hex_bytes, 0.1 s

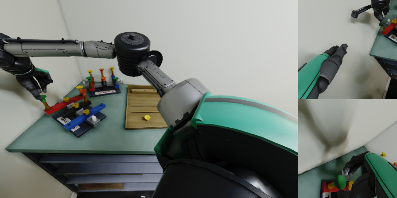R -434 278 356, -1 100 2, -53 -2 85, 39, tips 15 19 125, 23 74 125, 6 74 125, -10 40 66, -21 39 59. L -344 114 -1, -1 100 -1, 82 0 -57, 29, tips 55 -104 74, 27 -143 97, 4 -154 102, -18 -145 97, -40 -121 88. Base. Head -55 31. Camera 1304, 6 58 81, 99 -11 0

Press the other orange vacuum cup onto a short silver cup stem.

71487F7A88007FC8BC995800800800800800800800800800800800800800800800800800800800800800B16800800800800800800800800800800800800800800800800800800800800
